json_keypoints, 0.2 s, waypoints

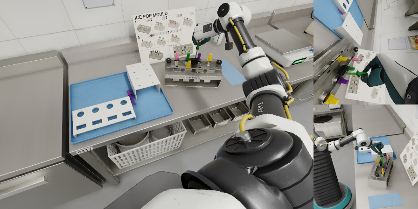R 518 -636 1137, 45 -37 -81, 63 77 0, 0, tips 16 35 125, 16 54 125, 6 44 68, -10 41 60, -21 41 54. Base. Head -35 52. Camera 52 -51 1553, 50 -36 -79, -58 -81 0
{"arm": {"points": [464.0, -592.2, 1234.9, 511.6, -644.2, 1137.3, 524.3, -628.7, 1137.3], "thumb": [15.6, 34.8, 124.6], "index": [16.5, 54.0, 125.4], "middle": [6.5, 44.2, 67.6], "ring": [-10.1, 41.4, 59.9], "little": [-21.3, 40.6, 54.0]}, "base": [0.0, 0.0, 0.000], "head": [-0.619, 0.902]}

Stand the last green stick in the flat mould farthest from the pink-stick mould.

{"arm": {"points": [476.8, -602.9, 1246.7, 519.0, -653.8, 1146.1, 532.3, -638.7, 1146.1], "thumb": [16.3, 39.7, 123.4], "index": [17.2, 48.8, 124.3], "middle": [6.5, 44.2, 67.3], "ring": [-10.2, 41.3, 59.5], "little": [-20.9, 40.7, 53.6]}, "base": [-0.1, 0.1, 0.000], "head": [-0.618, 0.899]}
